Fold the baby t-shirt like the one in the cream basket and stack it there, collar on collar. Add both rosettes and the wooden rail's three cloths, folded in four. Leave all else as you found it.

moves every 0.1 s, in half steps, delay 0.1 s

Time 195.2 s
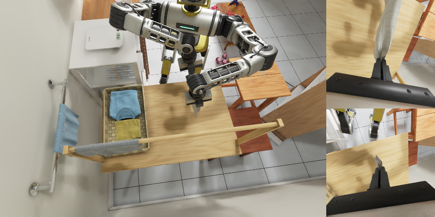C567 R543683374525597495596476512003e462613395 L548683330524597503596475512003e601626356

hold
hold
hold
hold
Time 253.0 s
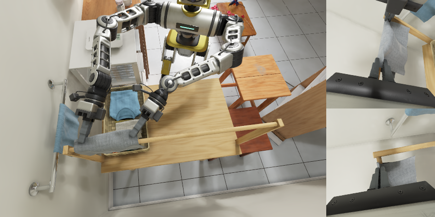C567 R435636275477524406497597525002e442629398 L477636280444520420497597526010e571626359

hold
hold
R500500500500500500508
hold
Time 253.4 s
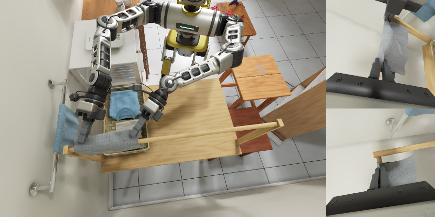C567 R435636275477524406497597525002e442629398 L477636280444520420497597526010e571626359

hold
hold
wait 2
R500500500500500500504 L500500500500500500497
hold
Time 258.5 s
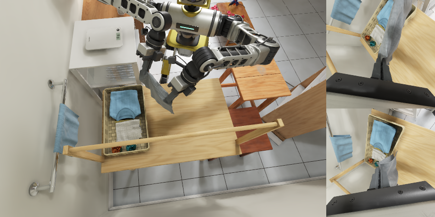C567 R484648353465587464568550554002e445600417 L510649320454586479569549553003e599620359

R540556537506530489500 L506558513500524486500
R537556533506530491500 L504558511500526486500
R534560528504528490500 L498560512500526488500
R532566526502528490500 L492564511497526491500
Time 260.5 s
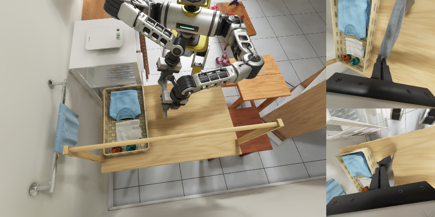C567 R502683368467594488593534511002e458605402 L507683326466594496593534512003e593636353

hold
hold
hold
hold
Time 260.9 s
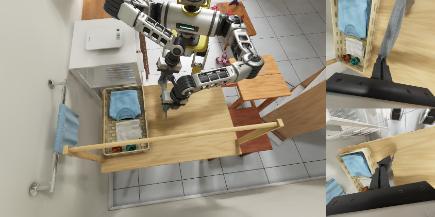C567 R502683368467594488593534512002e458605402 L507683326466594496593534512003e593636353

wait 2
R502508500504502503500 L502510500504502501500
R504518501508502503500 L504520501510504504500
R506530501513504504500e526514478 L508530499513506506500
R508536499515508507500 L510536500515506507500
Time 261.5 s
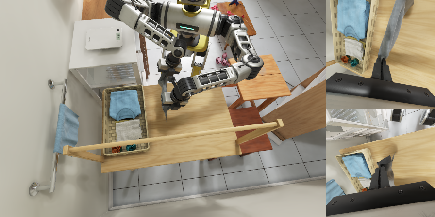C567 R502685368466593490593535512002e460606401 L507685326465594499593535512003e593638353

R516534501515506507500 L516534503515506505500
R524530502511504504500 L522528504511506504500
R532524506508504501500 L532522506510504502500
R537522507506504499500 L538522505508502499500
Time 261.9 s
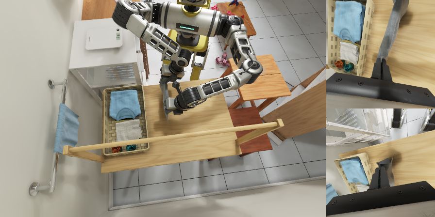C567 R505692368462592502592538512002e467611395 L510692326462592510592537511003e596644352

R540522505507502497500 L538522503506502499500
R538524505505502497500 L536526504505502497500e526508503
R534526504503502496500 L534526504503502496500e526500504
R534526504503502494500 L533526506503502494500e524506504
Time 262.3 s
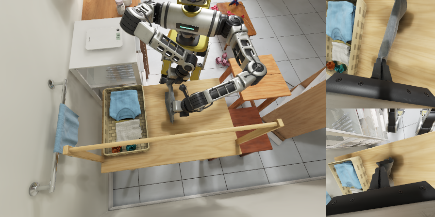C567 R514697369463592507592536512002e474615391 L518697327463591516593536512003e603647353

R534526504503500494500 L534526504503502494500e522510504
R532528504503500494500 L534528504503502494500
R530532505 L532532506
R528532503501500496500 L528532503503500496500
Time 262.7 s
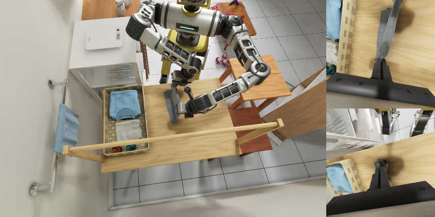C567 R521703370466594509594533512002e479620388 L526703328466592518594532511003e607649353

R528532503 L526532503
R526534503501500496500 L526534503501500496500
R526534503 L528534505
R528534505501500496500 L528534503499500496500
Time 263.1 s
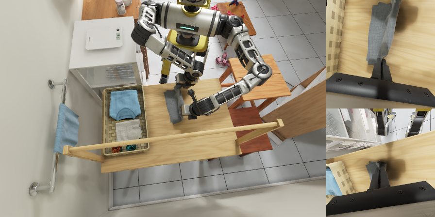C567 R527710371468594510594531512002e484625385 L532710329468593519595530512003e611652354

R528532503499502496500 L528534503
R526530503499500496500 L526532503501500496500
R524526502 L522524502
R518518503500500498500e511522494 L516518503
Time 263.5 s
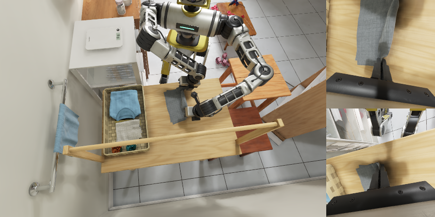C567 R532717372470595510595528512002e488630384 L538718330470594519595528512003e615655356

R508508501 L510508502
R502502500
L500502500
hold
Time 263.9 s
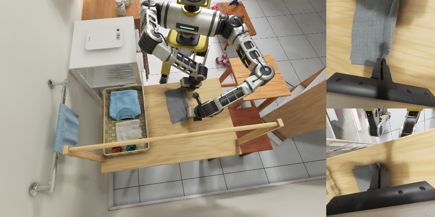C567 R535719372471595510595528512002e490632383 L540720330471594519595528512003e617656356

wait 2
R502500500500500500510 L504500501500500498510
R506500501500500498511 L506500501500500498511
R508500499 L506498501500500498500
R508498499501500496510 L506496501500500498509
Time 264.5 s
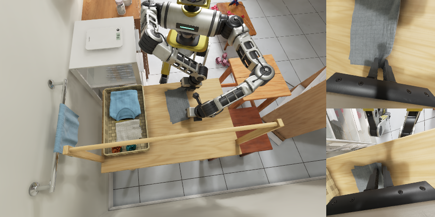C567 R535719372471595510595527512013e490632383 L540720330471594519596527512014e617656356

R508488501499500496500 L510488500497500495500
R508476503495498493510 L510478500495498493511e506474501
R506462501490498490500 L504462501492498488500
R500452500488498486507 L498450502490496486507
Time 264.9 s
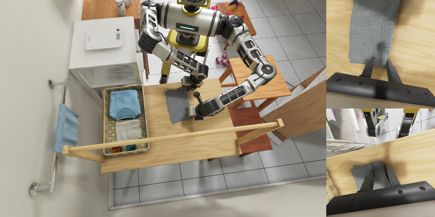C567 R537717372475596509596524512033e489631383 L542717330474595517596524512034e618653356

R492450499489494484500 L494450501488494486500
R486456498488488486504 L492458499490490488504
R478468496494480489500 L494468497495480493500
R472476495499472492504 L500476498498470498503
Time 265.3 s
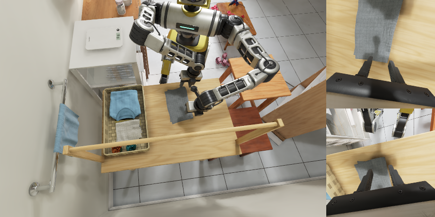C567 R536707372485599499598515515044e480622386 L541707330483598509598515515045e616646356

R467480494501466494500 L504482499500466502500
R463484493501464494503 L506484499499464504504
R461486493503466494500 L509484497499464504500e521484510
R461488493503466494504 L508486499499466504504
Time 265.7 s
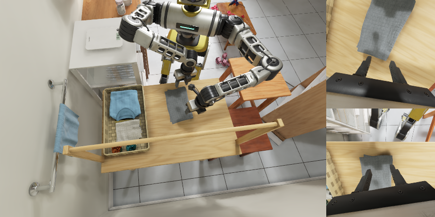C567 R529702371492600496592509538051e468621389 L542703330481598504591516538052e618644357

R460488495501466494500 L510490500500466502500
R462490495501466494504 L510492500500464502504
R467494494501466496500 L509494497499464504500
R473496493501466496503 L506496499501466504500
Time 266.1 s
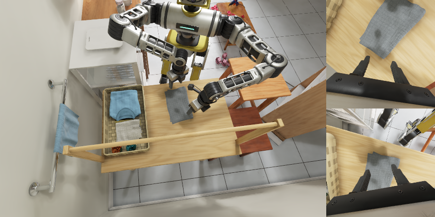C567 R521700370497600496580505560059e457622392 L544700330479598498578518560060e622641359

R481498493503464496500 L504498501505466505500
R485500491503464496503 L501498504507468507505
R490500486500466498500 L500500510509468508500
R491500482500466498500 L501500516511468508503
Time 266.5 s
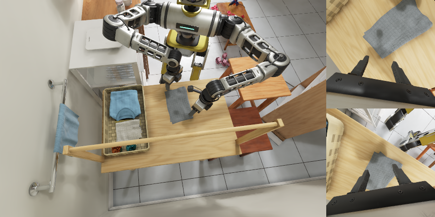C567 R516699368501600497561502579065e450625394 L545700330476597495559519579065e625642360

R494500477500466498500 L498500522512468510500e517498509
R494500475500466498505 L497500526512468510503
R495500471500466498500 L497500530510468510500
R495500469500466498503 L496502532510468510503
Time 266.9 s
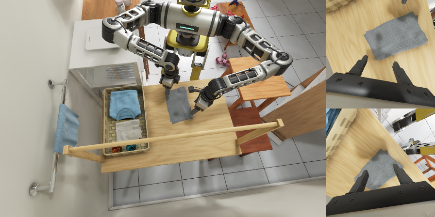C567 R514699363503600498539501592070e449628394 L545700334470595496537515592071e628642362

R497500469500466498500 L497500530512468510500
R497502469500466498503e507508493 L497500530512470510500
R495500469500466498500 L496500532512470510500
R495500469498466498500 L497500530511470508504
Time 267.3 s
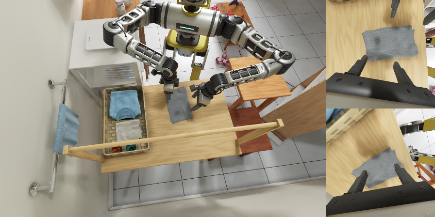C567 R514699357506600499515500599076e449631393 L544700341464593496513509599074e632643364

R498500477500472498500 L498500522509474508500
R499500484500480498500 L498500514507482505500
L499500508504490503500
R498500498 L499500504
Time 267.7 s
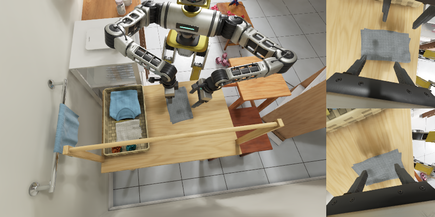C567 R513699351507600501494500600076e450633391 L543700346460591495494502600078e635643366

hold
hold
R502510498500498500500 L495510503
R507520495 L490520508502498500500e495498495
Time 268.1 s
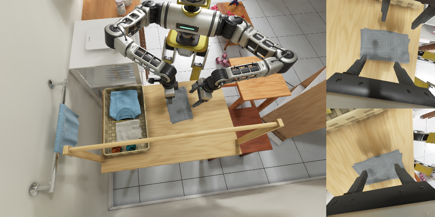C567 R513699351507600501493500600076e450634391 L543700347460591495492502600078e636644366

R512532490500496500500 L485532516502496502500
R517538487498496500500 L482538521502496502500
R516544489498494500500 L484544522502496502500
R512544490 L487544516502496502500
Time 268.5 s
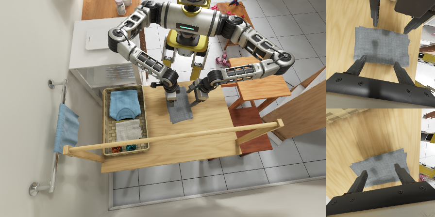C567 R516707349507600501490500599076e453637389 L540707350459591495490501599078e633645364

R505546493500496500500 L492544511502496500500
R501546494 L497542508
R501540496 L499534504
R500530498 L500526502
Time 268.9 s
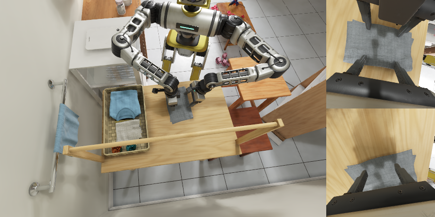C567 R517716347507600501487500599076e455643387 L538716352458591495488500599078e631649363

R500520500 L500518500
R500516500 L500516498
R500514500 L500514498
R500514500 L502514500
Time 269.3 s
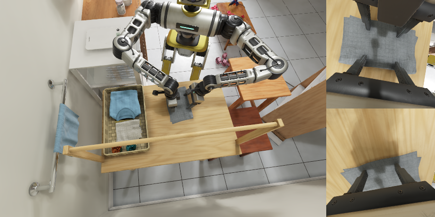C567 R517721347507600501487500599076e456645387 L538720352458591495488500599078e631651362

hold
hold
R500508498500500500497 L502510500500500500496
R500508498500500500504 L500510498500500500492
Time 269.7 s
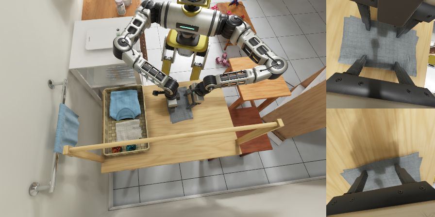C567 R517721347507600501487500599077e456646386 L538721352458590495488500599078e631652362

R500508498
R498508498500500500495 L503510496500500498496
R499508496 L503510496
R501508496500500500496 L503510494500500498496
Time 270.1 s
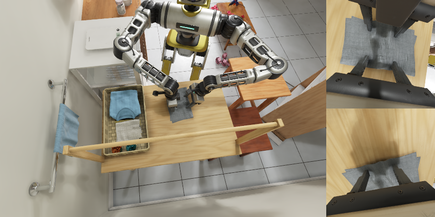C567 R517721347507600501488500599066e457646386 L538721352457590495488500599066e631652363

R501508496
R501508496500500500496 L503510494500500498496
hold
R498508498500500500496 L503510496500500498496
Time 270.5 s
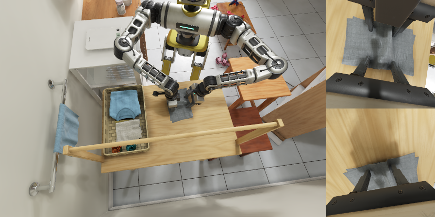C567 R517721346507600501488500599058e457646386 L538721352457590495488500599058e631652363

R499508496 L503510494
R499508496500500500496 L503510494500498498496
R501508496
R501508496500500500496 L503510496500500498495
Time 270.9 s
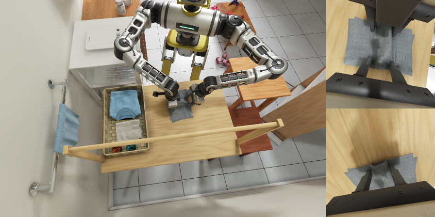C567 R517721346507600501488500599050e457646386 L539721351457590495488500599051e631652363

hold
R500508498500500500496 L503510494500500498496
R501508496
R501508496500500500496 L503510494500500498496
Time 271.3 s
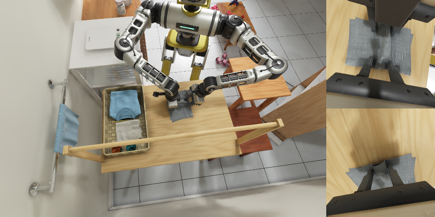C567 R517721345507600501488500599042e458646386 L539721351457590495488500599042e631652363

hold
R499508496500500498495 L503510494500498498496
hold
R499508496500500500496 L503510496502500498496
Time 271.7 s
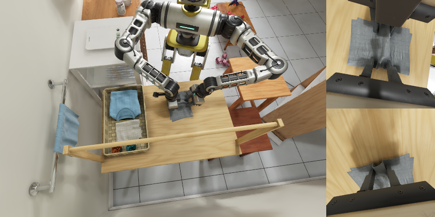C567 R517721345507600501488500599034e458647386 L539721350458590494488500599034e631652363

L503510494
R499508496500500500496 L503510496500500498496
L503510496
R501508496500500500496 L503510496500500498495
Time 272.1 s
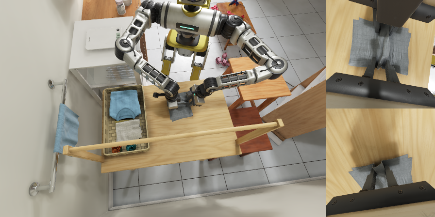C567 R517721344507600501488500599026e458647386 L539720349458590495488500599027e631652363

hold
L503510496
R498508498
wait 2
R500508498500500500490 L502510498500500498490
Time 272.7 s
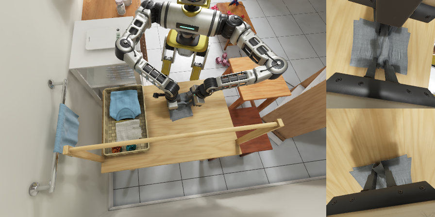C567 R517721344507600501487500599022e458647386 L539720349458590495488500599022e631652363

R500506498500500500490 L502508498500500498490
R498506500500500500494 L502508498500500498490
R498504500500500500494 L502506498500498500494
L502506498500498500494
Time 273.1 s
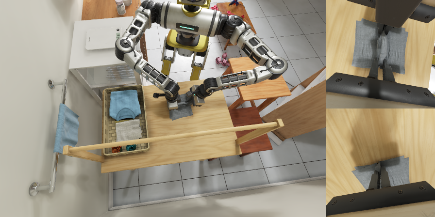C567 R517721344507600500487501599005e459647386 L539720349458590495488500599005e631652362

L502506500502500498500
hold
R498506500502500500490 L502506500500500498500
hold
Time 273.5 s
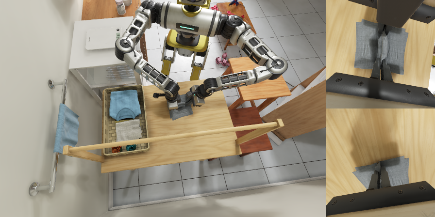C567 R517721344507600500487501599005e458647386 L539720349458590495488500599005e631652363

hold
R500492500498500500500 L502494498e500488498
R500478498496500499500 L502480498498500500500
R501456496494500501500 L500460498494500499500
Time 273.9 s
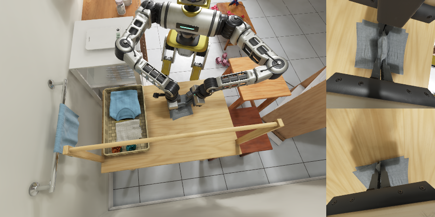C567 R518720343507600500487501599004e458646386 L539719348458591495488500599005e631651362

R501442492492500501500 L500444498492500499500
R500438488490500500500 L499438492488500500500
R499438484486500500500e494458509 L498438486486500502500
R500438478484500499500 L498438477486500502500
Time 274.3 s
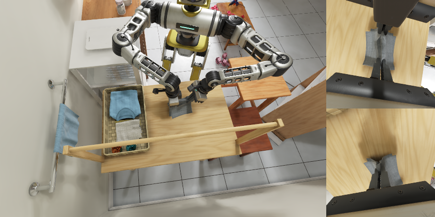C567 R518708341507600493487508599004e457640387 L539708347458590488488508599005e632646363

R498440475484500499500 L499440473486500502500
R494444475486500500500 L497444473484500501500
R490448474486500500500 L492448474484502501500e496476501
R482452475484502501500 L482452475486502502500e485474495
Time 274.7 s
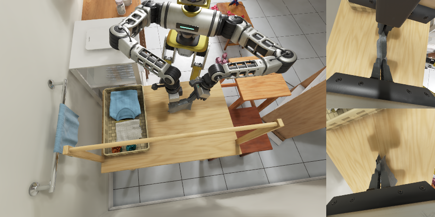C567 R517695336508598482488519597004e456633389 L538695342457587477488519597004e633642365

R470454474484502501500 L470454472486502502500e477476490
R458454474484500501500 L458454470485500503500e466476486
R450456473486500500500 L451456469485500503500
R446462472486500500500 L447462468484502501500
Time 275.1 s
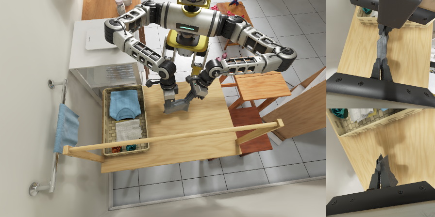C567 R510685331507595471488530595004e452628392 L531685336455584469488529595004e628636363

R444470472484500501500 L444470470484502501500
R446482472484502501500 L444480470485502503500
R446490472486502500500 L447488468485502503500
R446496472488500500500 L449496469487500502500
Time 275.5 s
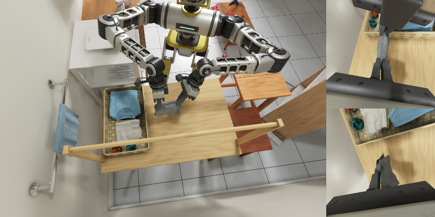C567 R498679325507592460489540591004e444627397 L519679329453579460489540591004e618633359

R446498472487500502500 L448498471489500502500
R446500472489502502500 L446500470489502502500
R446500470490502500500 L444500470487502502500
R444500470488502500500 L444500470487502502500
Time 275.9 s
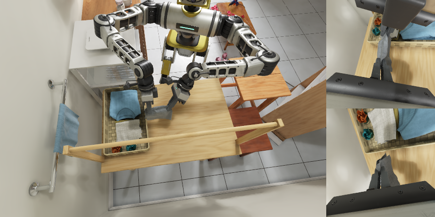C567 R486679319506588453489547587004e439629401 L508679322452575454490547588004e607633355

R442500472488502500500e479506515 L442498470487502502500e446498495
R442500472487502502500 L442500470489502502500
R442500472487502502500 L442500470489500502500
R444502470490500500500 L445500468489500502500
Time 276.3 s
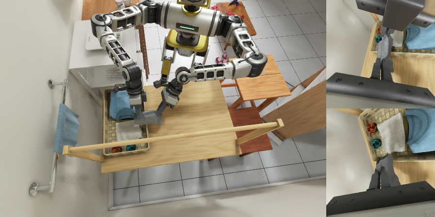C567 R474679312505584445490555583004e435631404 L495679316451570449490554584004e595634354

R446500470490500500500 L447500468487502502500
R446500470488502500500 L446500470488502500500
R448504471487502502500 L448504471488502500500
R450512471488502500500 L451510469487502502500
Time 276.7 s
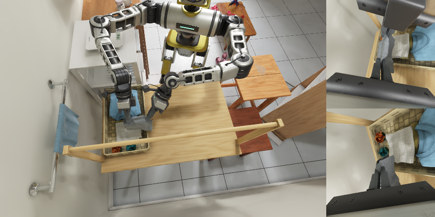C567 R462679306504579439491561579004e432635406 L483679309450565443491561579004e583636354

R453518469488502500500 L453520467487500502500
R453528467488500500500 L455526470488500500500
R455530470488500500500 L456530472488502500500
R464526475490502500500 L464526475490502500500
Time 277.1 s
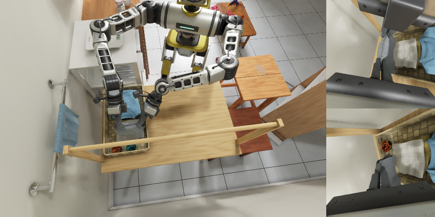C567 R452684299504574432491568573004e430639406 L473683302449560438491568573004e571641355

R474518483492502501500 L474518483494500501500e466514510
R487508492 L487508492e483504507
L496502497498500500500e495498503
L500500500
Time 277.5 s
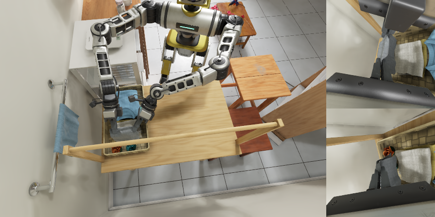C567 R447687296503570429491571570004e430643405 L468687299449558436491570571004e564645358

hold
hold
hold
hold
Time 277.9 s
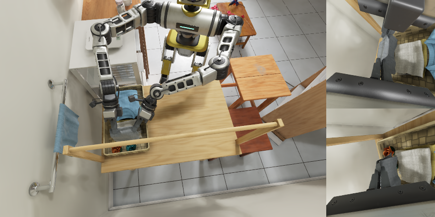C567 R447687296503570429491571570004e430643405 L468687299449557436492571570004e564645358

hold
hold
hold
hold
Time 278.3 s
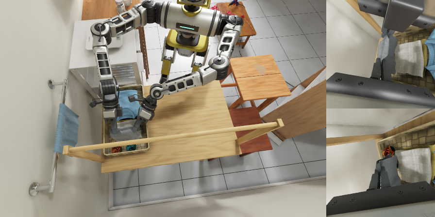C567 R447687296503570429491571570004e430643405 L468687299449557436491571570004e564645358

hold
hold
hold
hold
